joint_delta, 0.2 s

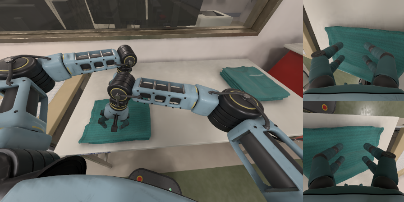R joints 86 -13 -85 86 -90 74 167, 289 237 107, -13 35 -93, -32 87 37, 46, tips 18 -31 131, 19 31 131, -19 31 131, -19 -31 131. L joints 100 50 -101 100 -92 106 -22, 460 299 106, -13 35 -93, 32 -87 -37, 46, tips 19 31 131, 19 -31 131, -19 -31 131, -19 31 131. Torso joints 564. Base. Head 15 50. Camera 127 23 510, 62 16 -77, 26 -97 0

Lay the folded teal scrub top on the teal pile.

R500541497541502507501493t500504499i500494499m500493499r500507499 L490464507474508490513493t500496499i500507499m500506499r500493499 B500500500 E499500
